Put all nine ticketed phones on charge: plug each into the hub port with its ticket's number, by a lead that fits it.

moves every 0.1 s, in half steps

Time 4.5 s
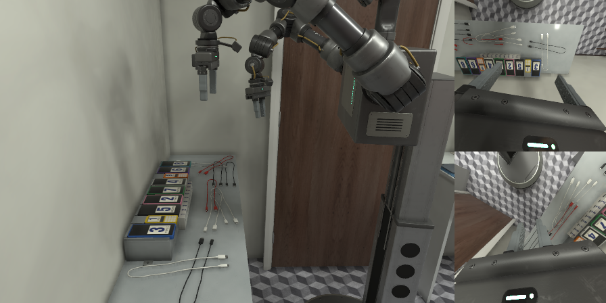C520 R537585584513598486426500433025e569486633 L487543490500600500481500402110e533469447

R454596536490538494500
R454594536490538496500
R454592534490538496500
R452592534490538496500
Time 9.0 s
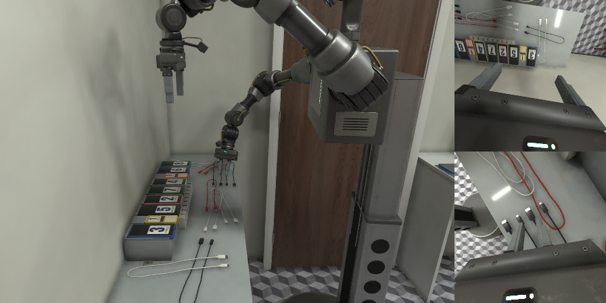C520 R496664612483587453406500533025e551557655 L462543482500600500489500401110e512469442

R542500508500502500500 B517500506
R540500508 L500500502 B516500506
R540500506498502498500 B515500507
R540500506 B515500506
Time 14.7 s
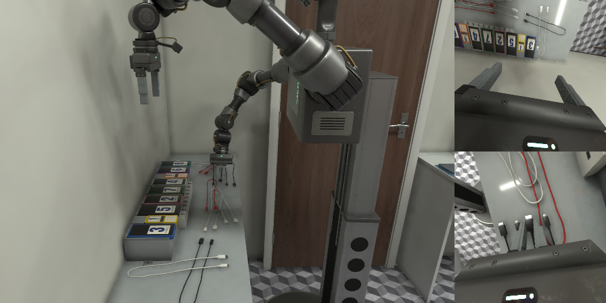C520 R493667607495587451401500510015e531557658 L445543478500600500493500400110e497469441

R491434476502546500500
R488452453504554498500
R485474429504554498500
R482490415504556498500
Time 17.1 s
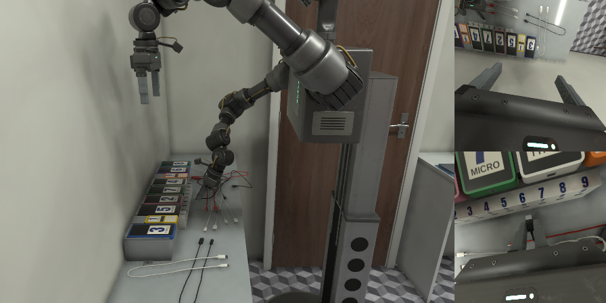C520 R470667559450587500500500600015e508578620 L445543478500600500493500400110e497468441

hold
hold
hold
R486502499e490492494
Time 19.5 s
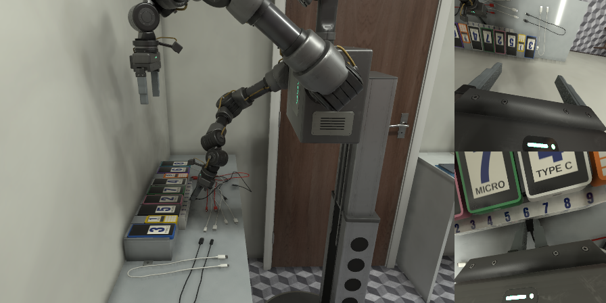C520 R463667559450587500500500600015e505577618 L445543478500600500493500400110e497469441

hold
hold
hold
hold
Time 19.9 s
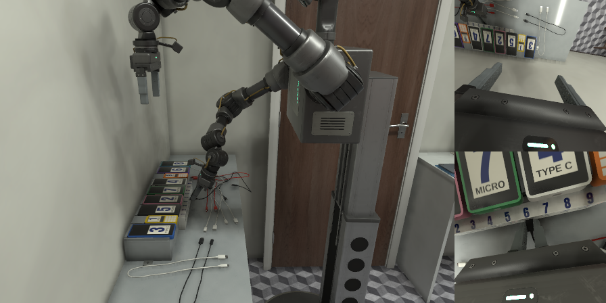C520 R463667559450587500500500600015e505577618 L445543478500600500493500400110e497469441

hold
hold
hold
hold
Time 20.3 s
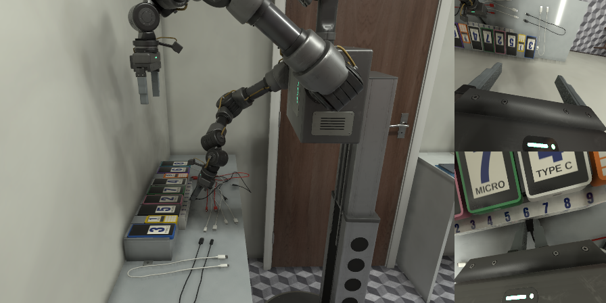C520 R463667559450587500500500600015e505577618 L445543478500600500493500400110e497469441

hold
hold
hold
hold
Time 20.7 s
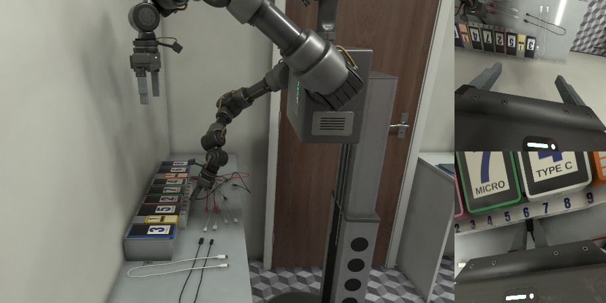C520 R463667559450587500500500600015e505577618 L445543478500600500493500400110e497469441

hold
hold
hold
hold
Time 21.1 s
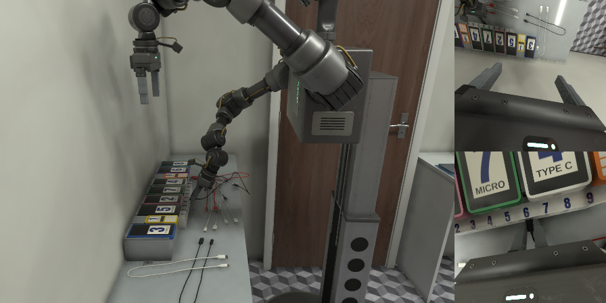C520 R463667559450587500500500600015e505577618 L445543478500600500493500400110e497469441

hold
hold
hold
hold
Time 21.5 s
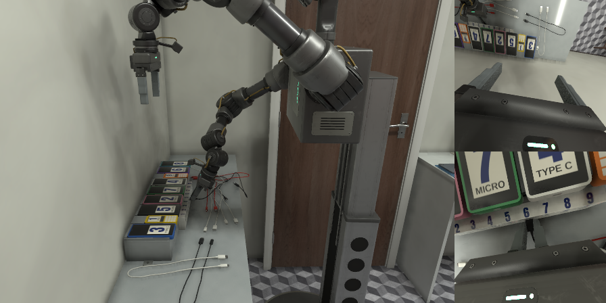C520 R463667559450587500500500600015e505577618 L445543478500600500493500400110e497469441

hold
hold
hold
hold
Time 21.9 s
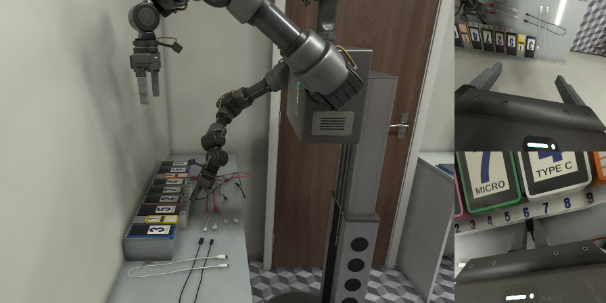C520 R463667559450587500500500600015e505577618 L445543478500600500493500400110e497469441

hold
hold
hold
hold
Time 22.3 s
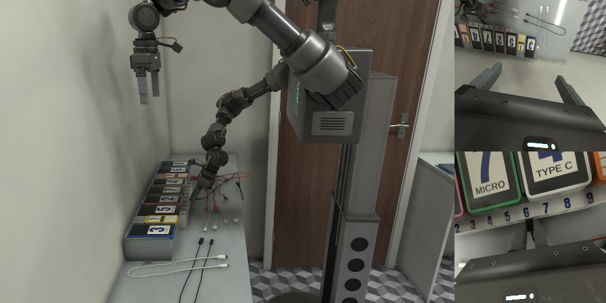C520 R463667559450587500500500600015e505577618 L445543478500600500493500400110e497469441

hold
hold
hold
hold
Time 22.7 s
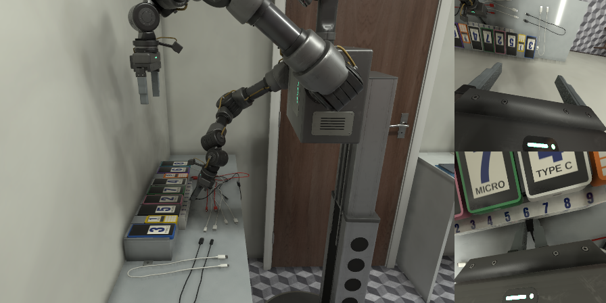C520 R463667559450587500500500600015e505577618 L445543478500600500493500400110e497469441

hold
hold
hold
hold
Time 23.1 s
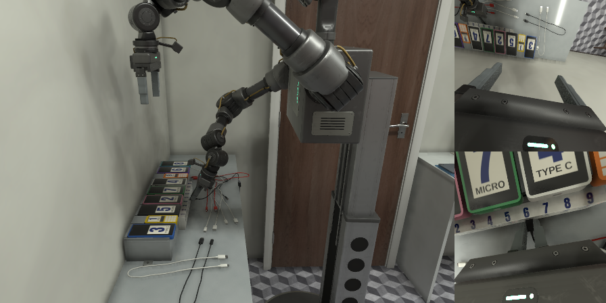C520 R463667559450587500500500600015e505577618 L445543478500600500493500400110e497469441

hold
hold
hold
hold
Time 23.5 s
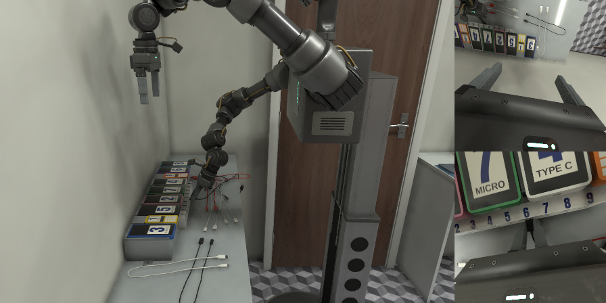C520 R463667559450587500500500600015e505577618 L445543478500600500493500400110e497469441

hold
hold
hold
hold
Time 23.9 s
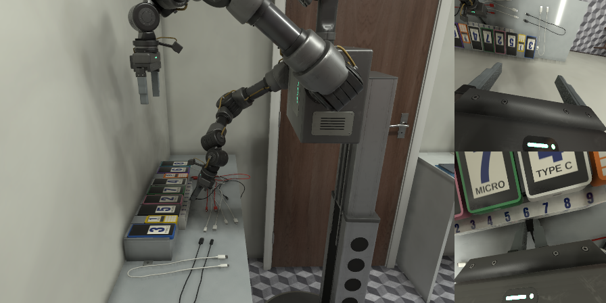C520 R463667559450587500500500600015e505577618 L445543478500600500493500400110e497469441

hold
hold
hold
hold
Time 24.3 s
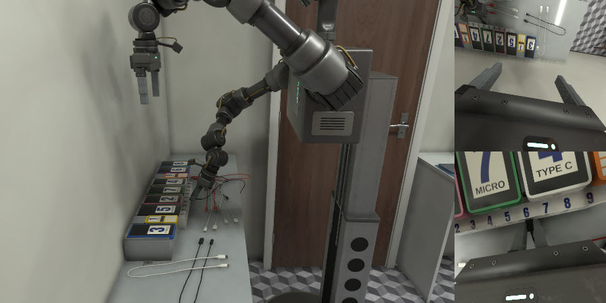C520 R463667559450587500500500600015e505577618 L445543478500600500493500400110e497469441

hold
hold
hold
hold
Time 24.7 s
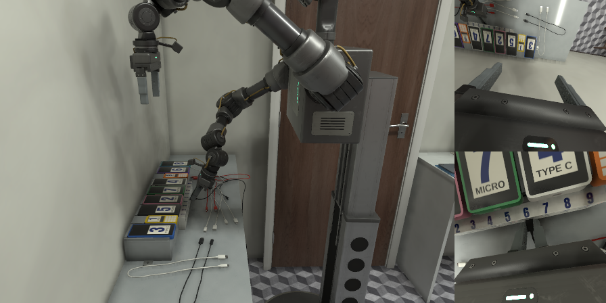C520 R463667559450587500500500600015e505577618 L445543478500600500493500400110e497469441

hold
hold
hold
R504498500500500500510
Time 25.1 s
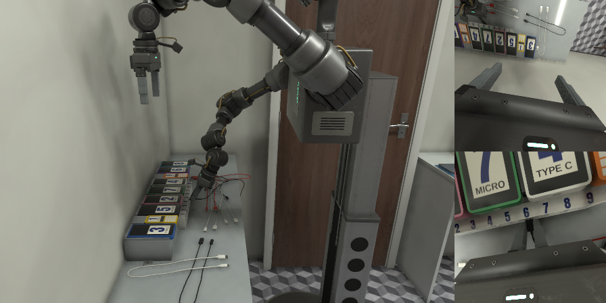C520 R463667559450587500500500600015e505577618 L445543478500600500493500400110e497469441

R504498500500500500507
hold
hold
hold
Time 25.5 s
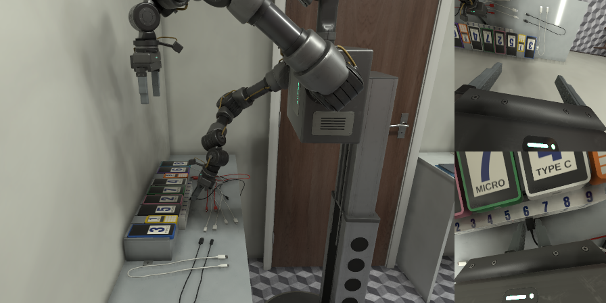C520 R464667559450586500500500600022e505577618 L446543478500600500493500400110e497469441

R506484500500498500500
R516462499500494498500
R532442497500480498500
R546432498500462498500
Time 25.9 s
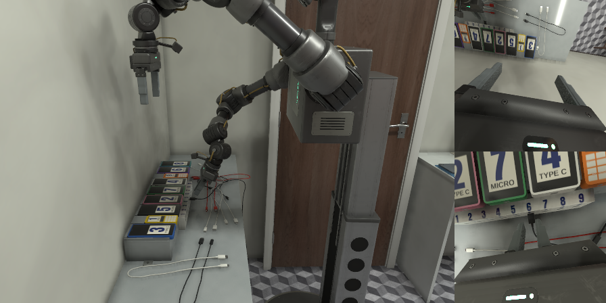C520 R468658558451587495489500599022e505574622 L445543478500600500493500400110e497469441

R549434512500450496500
R547448528500446496500
R544468550502444496500
R539482566502444496500
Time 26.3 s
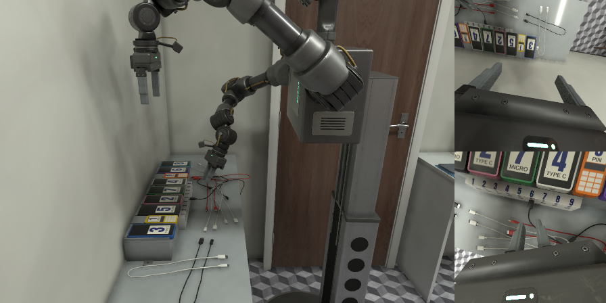C520 R478649566459588478452499588022e511563638 L445543478500600500493500400110e497469441

R535490578500444496500
R534494584500444496500
R536496586502442498500e565454567
R534496584502444498500
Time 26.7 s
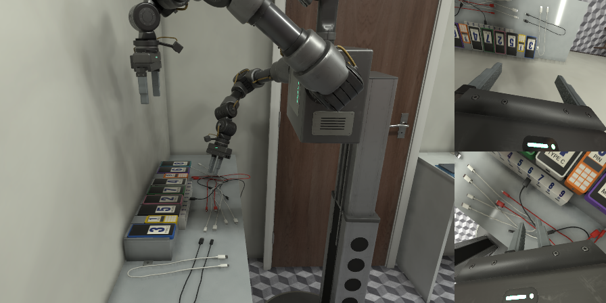C520 R486647583472589465421500561022e526554655 L446543478500600500493500400110e497469441

R532496580502448498500
R531496573502452498500
R527496565502458498500
R522498553502466498500
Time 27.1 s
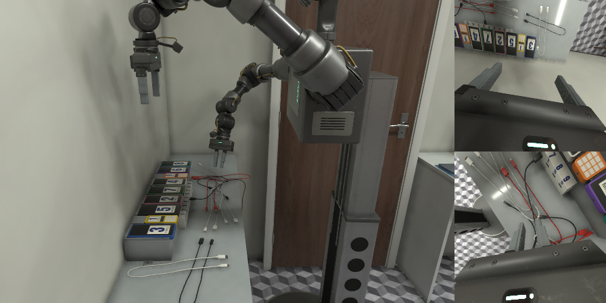C520 R492646598486590459405500533022e535547663 L446543478500600500493500400110e497469441

R514498535502478500500
R507500514502490500500
hold
hold
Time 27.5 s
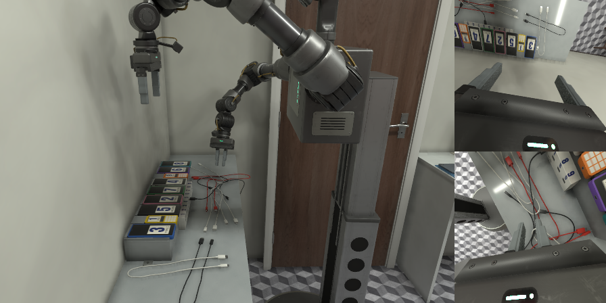C520 R493646601489591459403500526022e537546664 L446543478500600500493500400110e497469441

hold
hold
hold
hold
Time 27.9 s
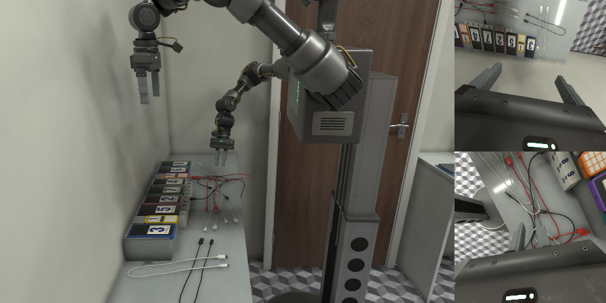C520 R493646601489591459403500526022e537546664 L446543478500600500493500400110e497469441

hold
hold
hold
hold
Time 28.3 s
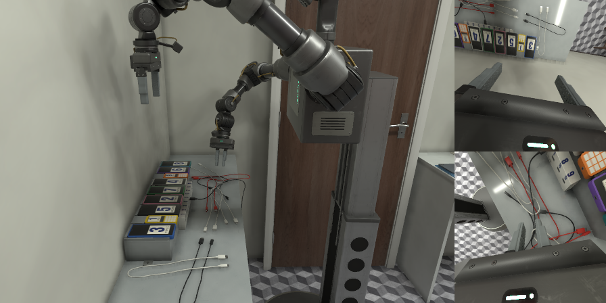C520 R493646601489591459403500526022e537546664 L445543478500600500493500400110e497469441

hold
hold
hold
hold
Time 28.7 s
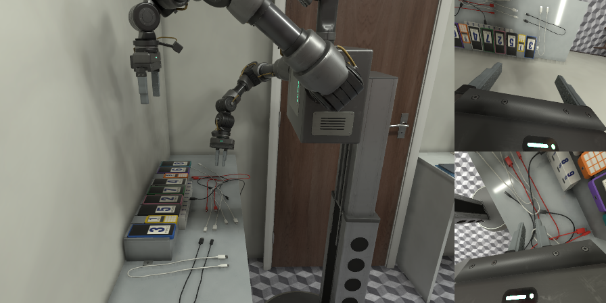C520 R493646601489591459403500526022e537546664 L446543478500600500493500400110e497469441

hold
hold
hold
hold
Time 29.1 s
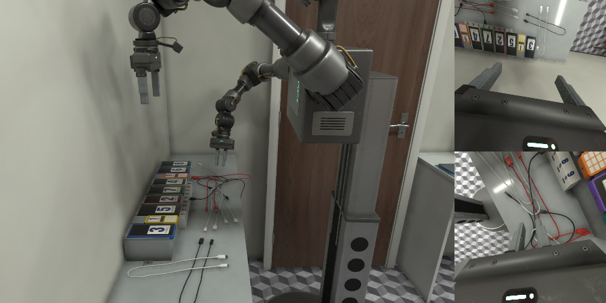C520 R493646601489591459403500526022e537546664 L446543478500600500493500400110e497469441

hold
hold
hold
hold
